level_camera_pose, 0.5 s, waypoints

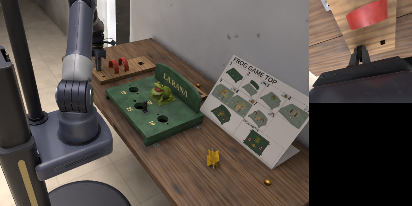R -250 785 1338, 0 100 0, 55 0 -84, 12. Base. Camera 832, 4 60 80, 100 -7 0
R437696584500600500555500416012 B500500500

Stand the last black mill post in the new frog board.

R440686580500600500555500416000
